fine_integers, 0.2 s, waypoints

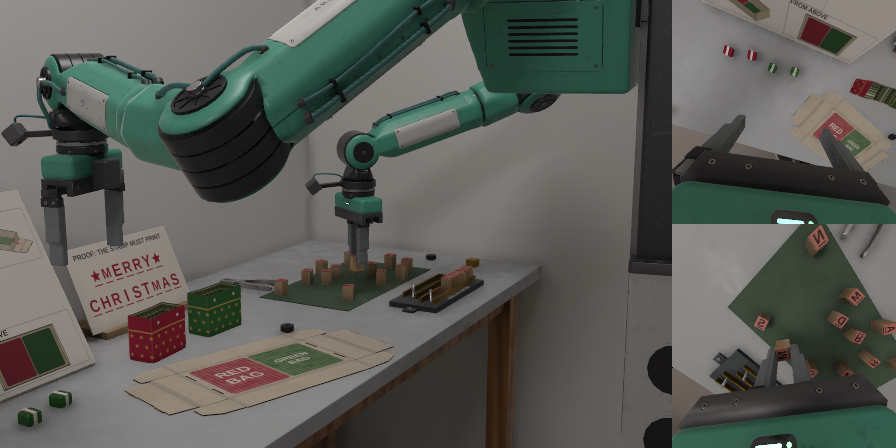R 468 -392 79, 0 -1 -100, 74 -67 0, 20. L 594 303 234, 0 0 -100, 0 -100 0, 110. Base. Camera -117 1284 486, 35 -92 -19, -94 -35 -1
46848,-39226,7868,28628,12793,-23,1964,59355,30301,23370,31415,-1,-36,11000,0,0,0

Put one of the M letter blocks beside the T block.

44227,-39480,7901,30587,6900,33,0,59327,30304,23391,31414,0,-15,11000,4,0,5
